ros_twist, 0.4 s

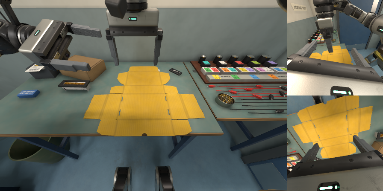R 403 18 231, 0 0 -100, 0 100 0, 110. L 379 131 278, -2 -99 -12, -94 6 -33, 110. Base. Head -1 47. Camera 120 -1 375, 68 -1 -73, -2 -100 0

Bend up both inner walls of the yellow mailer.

right_twist: {linear: {x: 0.000, y: 0.000, z: 0.000}, angular: {x: 0.00, y: 0.00, z: 0.00}}
right_gripper: {position: 0.110}
left_twist: {linear: {x: -0.027, y: 0.027, z: -0.181}, angular: {x: 1.03, y: -1.14, z: -0.75}}
left_gripper: {position: 0.110}
cmd_vel: {linear: {x: 0.000, y: 0.000}, angular: {z: 0.000}}
head: {pan: 0.00, tilt: 0.00}
